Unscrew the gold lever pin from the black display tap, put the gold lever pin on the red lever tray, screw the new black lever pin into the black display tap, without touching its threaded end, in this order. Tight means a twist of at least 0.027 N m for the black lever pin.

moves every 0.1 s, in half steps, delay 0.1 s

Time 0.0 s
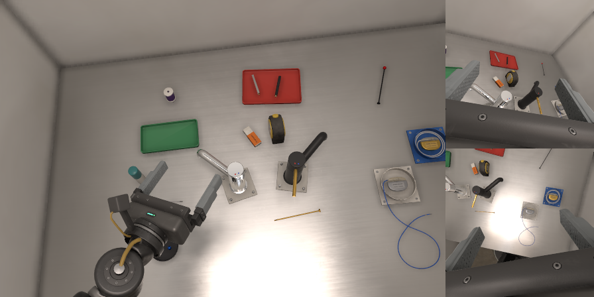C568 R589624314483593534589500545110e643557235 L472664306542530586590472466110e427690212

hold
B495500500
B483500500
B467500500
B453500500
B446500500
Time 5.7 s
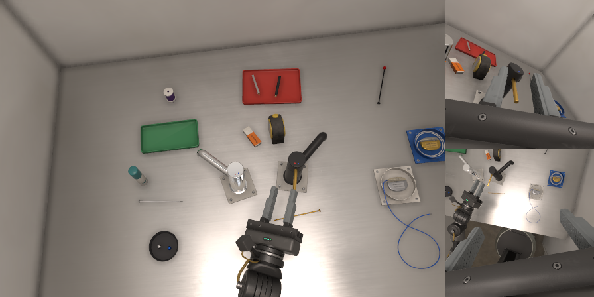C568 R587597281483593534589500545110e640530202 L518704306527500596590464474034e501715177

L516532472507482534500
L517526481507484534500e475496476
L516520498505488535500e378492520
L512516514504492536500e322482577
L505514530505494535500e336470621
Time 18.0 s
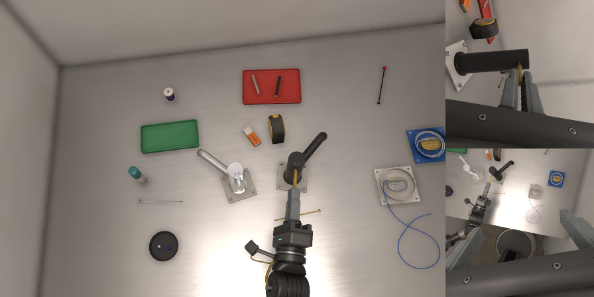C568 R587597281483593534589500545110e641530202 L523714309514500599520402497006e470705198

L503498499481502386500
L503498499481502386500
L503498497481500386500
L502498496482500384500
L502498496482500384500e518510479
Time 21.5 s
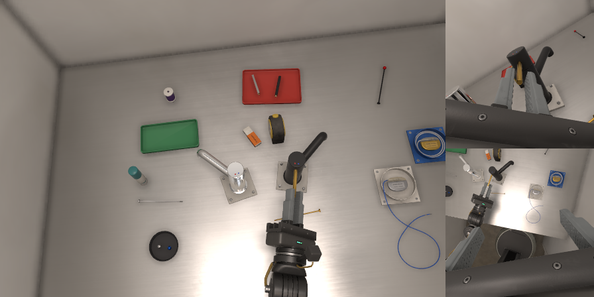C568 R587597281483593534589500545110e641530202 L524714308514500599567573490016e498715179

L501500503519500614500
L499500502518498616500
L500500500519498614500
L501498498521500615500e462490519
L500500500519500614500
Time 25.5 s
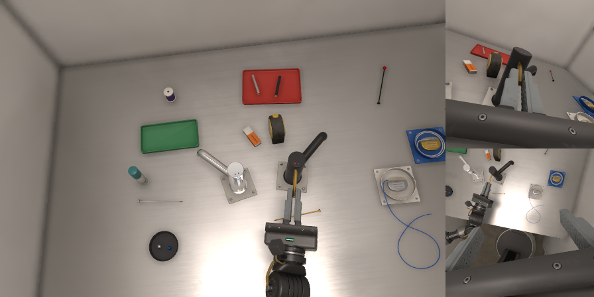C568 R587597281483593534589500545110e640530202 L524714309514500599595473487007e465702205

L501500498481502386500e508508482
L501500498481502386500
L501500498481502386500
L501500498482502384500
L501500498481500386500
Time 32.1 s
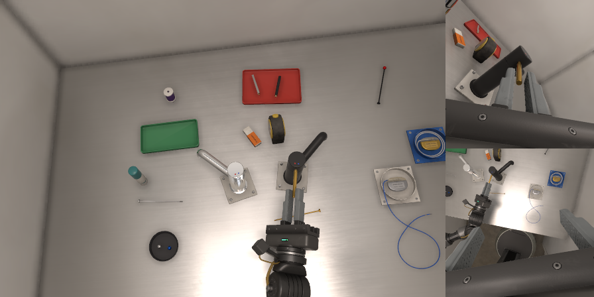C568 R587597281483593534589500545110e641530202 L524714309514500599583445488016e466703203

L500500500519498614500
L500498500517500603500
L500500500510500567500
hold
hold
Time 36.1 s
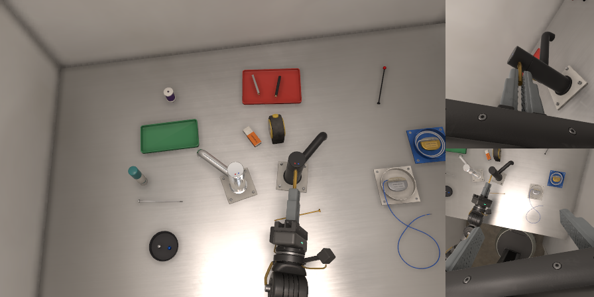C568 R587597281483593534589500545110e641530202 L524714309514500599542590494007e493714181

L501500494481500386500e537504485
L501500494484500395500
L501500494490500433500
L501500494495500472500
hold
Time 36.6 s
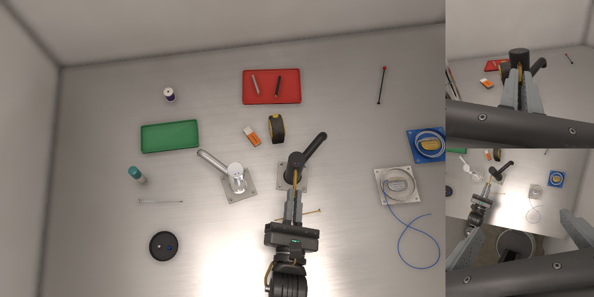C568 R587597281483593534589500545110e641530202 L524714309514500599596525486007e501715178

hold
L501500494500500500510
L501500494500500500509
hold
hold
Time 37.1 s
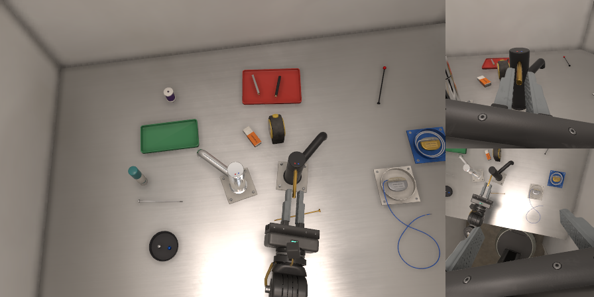C568 R587597281483593534589500545110e641530202 L524714308514500599597522486017e502715177

L501500503502500512500
L501502503508500549500
L499500502515500589500
L498500499519500610500e458496512
L500498500519500614500
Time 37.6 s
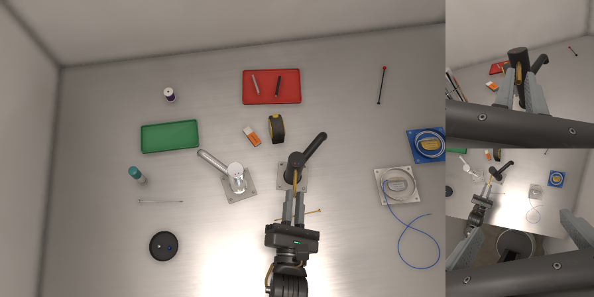C568 R587597281483593534589500545110e641530202 L524714308514500599586550488016e499715178

L500500500518500616500
L500500500518500616500
L500500500520500617500e463492517
L502500501521500615500
L500500500519500614500
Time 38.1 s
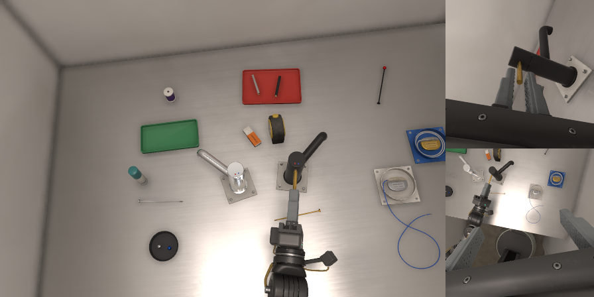C568 R587597281483593534589500545110e641530202 L524714308514500599505600499016e490713181

L500498500519500614500
L500498500519500614500e466490523
L502500501521500615500
L502500501520498617500
L500500500518498616500
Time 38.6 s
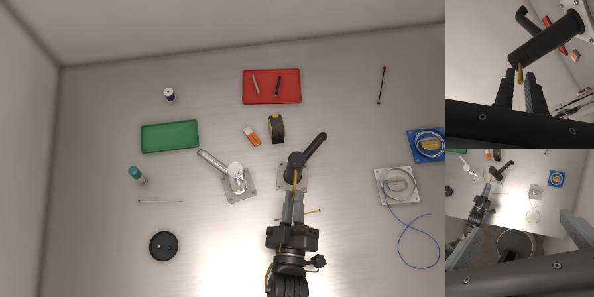C568 R587597281483593534589500545110e641530202 L524714308514500599420559512016e481711186

L500500500518498616500
L500500500519500614500e469488526
L502498501519500614500
L500500500519500614500
L499500502518500616500
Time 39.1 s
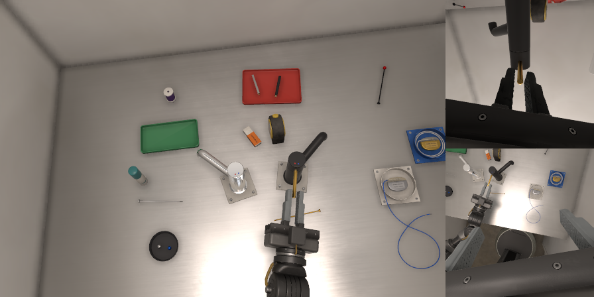C568 R587597281483593534589500545110e641530202 L524714308514500599408464513016e475709191

L500500500519500614500
L500500500520500617500
L502500501520500617500
L500500500520498617500e484486528
L500498500519498614500
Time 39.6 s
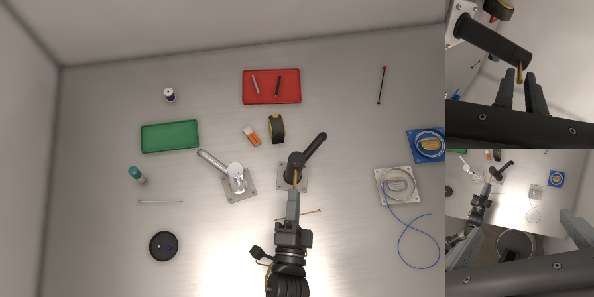C568 R587597281483593534589500545110e641530202 L524714309514500599480402503016e470706196

L500500500519500614500
L501500503519500614500
L502500501519500614500
L502500501519500614500
L500500500520500617500
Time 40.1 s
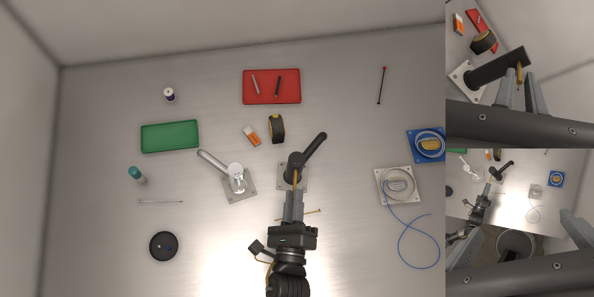C568 R587597281483593534589500545110e641530202 L524714309514500599570429490016e467703202

L499498502520500617500
L500500500521500615500
L500498500519500604500e492488525
L501500498512500568500
hold
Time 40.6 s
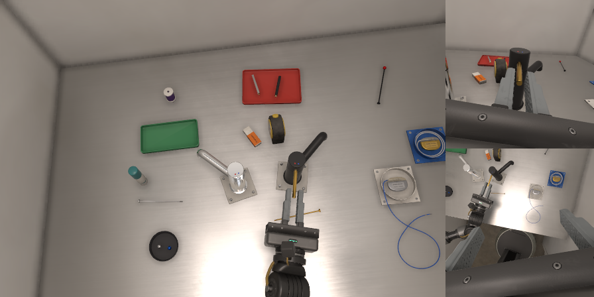C568 R587597281483593534589500545110e641530202 L524714309514500599597519486016e464700207

hold
L500500500500498500484
hold
hold
hold
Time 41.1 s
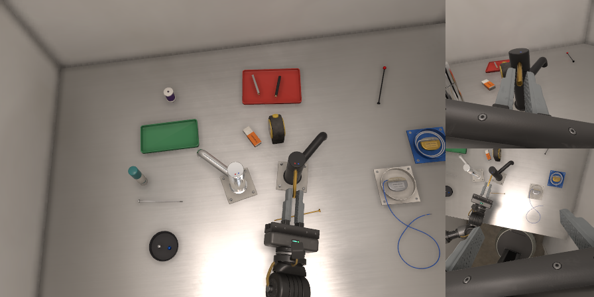C568 R587597281483593534589500545110e641530202 L524714309514500599594531487008e464700208

L500500500498502488500
L500500500491502450500
L500500500484500411500
L500500500480500387500
L501500498480500383500
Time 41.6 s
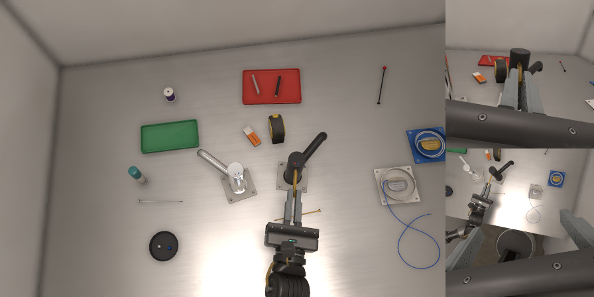C568 R587597281483593534589500545110e641530202 L524714309514500599599501486007e464701206

L501500498480500383500e508510482
L501500498480500383500
L501500498480502383500
L501500498481502381500
L502500496481502381500
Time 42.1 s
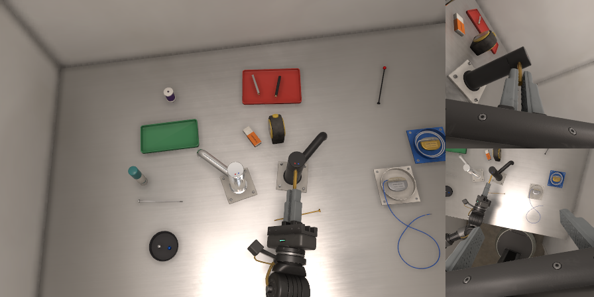C568 R587597281483593534589500545110e641530202 L523714309514500599553416493007e467703201

L503500497481500381500
L502500496480500383500e516510478
L502498496480502383500
L502498496481502381500
L502498496481500381500
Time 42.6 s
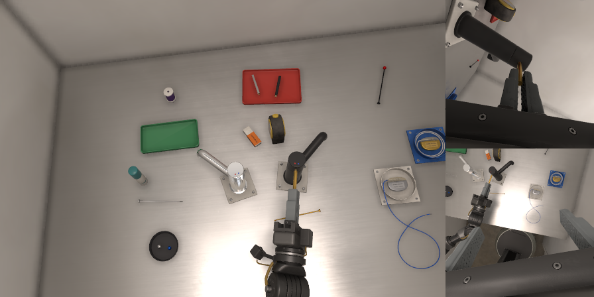C568 R587597281483593534589500545110e641530202 L523714309514500599457410506007e471706196

L502498496482500384500
L502498496482500384500e520510478
L502498496481500381500
L502498496481500381500
L500498496481500381500
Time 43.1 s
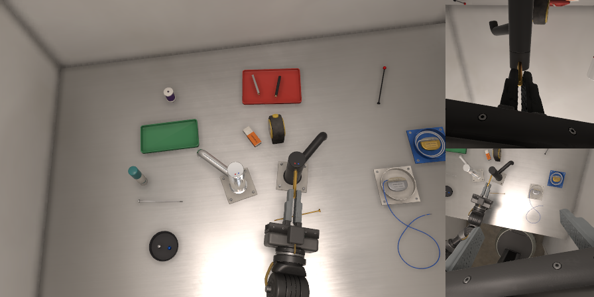C568 R587597281483593534589500545110e641530202 L524714309514500599402490514007e476709190

L500498496480500383500
L501498494480500383500e523510477
L501498494481500381500
L501498494483500382500
L501498494481500381500
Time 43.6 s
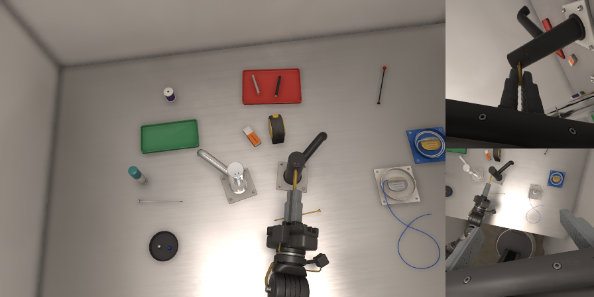C568 R587597281483593534589500545110e641530202 L524714309514500599440579508007e483712185

L501498494481500381500
L501498494481500381500e530506480
L499498493481500381500
L499500493481500381500
L499500493482500384500
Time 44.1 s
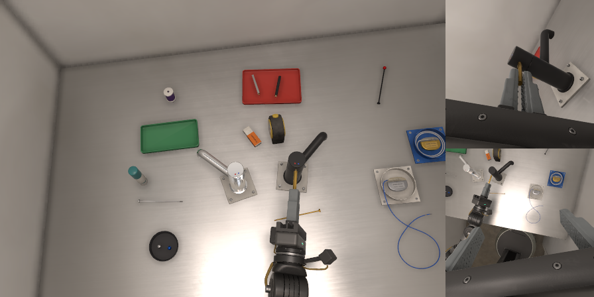C568 R587597281483593534589500545110e641530202 L524714309514500599536593494007e491714181

L499500493481500390500
L499500493486500409500
L501500494489500434500e518502488
L500498496492500447500e525502491
L501496503492500451500e592504487
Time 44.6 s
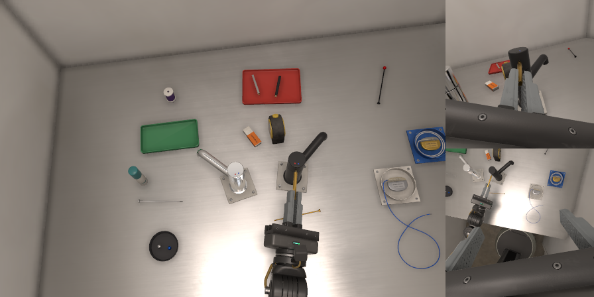C568 R587597281483593534589500545110e641530202 L524714308514500599593535487006e500715177

L501500503494500458500e635502488
L503502499495500476500
Le538498499
hold
hold
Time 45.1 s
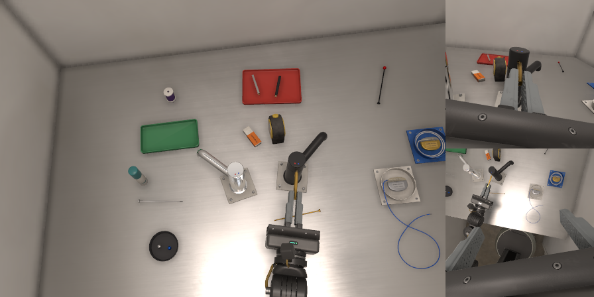C568 R587597281483593534589500545110e641530202 L524714308514500599599508486006e518715176

L495500487
L496500474501500507500
L498500475508500547500
L499498487516500589500
L500500496519500614500
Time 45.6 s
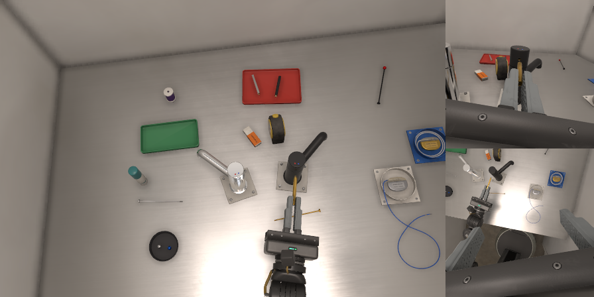C568 R587597281483593534589500545110e640530202 L523714304514500599597518486006e518715172

L498500499519498619500
L498500499520500622500
L501500498520500622500
L502500496520500622500
L502500494520500622500
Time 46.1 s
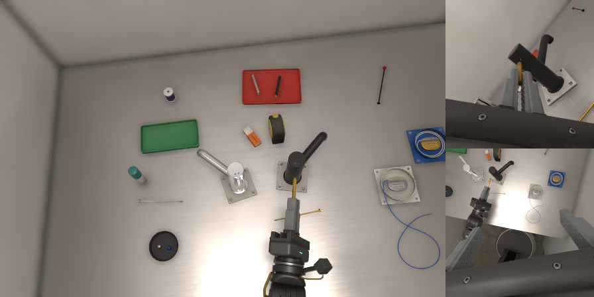C568 R587597281483593534589500545110e641530202 L523714304514500599536593495006e508715172

L500500496520500622500
L499500497520500622500
L499498497520498622500
L501498498519500614500
L508492501508502577500
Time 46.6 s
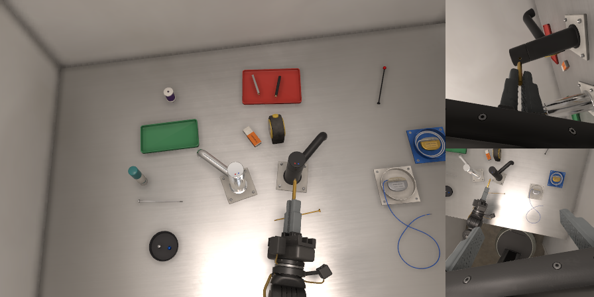C568 R587597281483593534589500545110e641530202 L523714303514500599438578509006e499714172

L519486506498502540500
L535472515485504520500
L550460521479506519500
L559452525473508523500
L563452525472508525500
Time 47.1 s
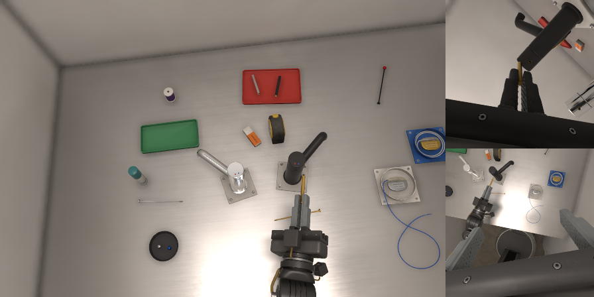C568 R587597281483593534589500545110e641530202 L529709305516511598412546509006e499715178

L559452529470510524500
L551458534470512524500
L533468545472514525500
L519480552473516523500
L505488559473516523500e512472609
